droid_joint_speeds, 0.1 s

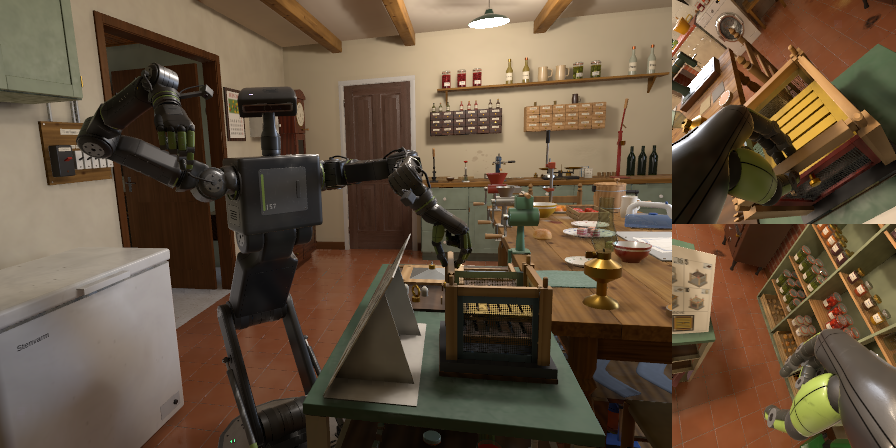R joints 10 117 26 110 111 -79 30, 376 -359 487, 0 0 -100, 100 0 0, 22, tips 15 21 124, 15 72 125, 6 43 74, -10 40 66, -21 39 60. L joints 96 16 -100 60 62 -86 87, 660 167 231, -3 4 -100, -74 -68 0, 11, tips 15 -34 124, 24 -61 125, 6 -59 125, -10 -41 61, -22 -40 55. Torso joints 437. Base. Camera 1416 -597 514, -85 50 -17, 52 85 -4

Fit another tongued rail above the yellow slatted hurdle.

[0.00, 0.00, 0.00, 0.00, 0.00, 0.00, 0.00, 0.78, 0.000, 0.000, 0.000, 0.000, 0.000, 0.000, 0.000, 0.000, 0.000, 0.000, 0.000, 0.000, 0.000, 0.000, 0.000, 0.00, 0.03, 0.00, 0.04, -0.01, 0.00, 0.01, 1.00, 0.000, 0.000, 0.000, 0.000, 0.000, 0.000, 0.000, 0.000, 0.000, 0.000, 0.000, 0.000, 0.000, 0.000, 0.000, 0.000, 0.000, 0.000, 0.00]
